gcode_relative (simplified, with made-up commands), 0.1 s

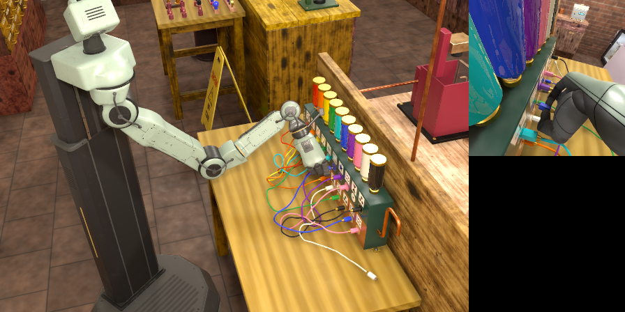R 565 481 131, 19 36 -91, 72 -69 -12, 2, tips 24 40 128, 25 69 130, 8 54 75, -14 52 67. Base. Camera 1251 -811 1331, -52 60 -61, 78 62 -6

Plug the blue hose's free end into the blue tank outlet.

G91 G1 X1.0 Y1.4 Z-0.1 A0.0 B0.0 C0.0 S0.0
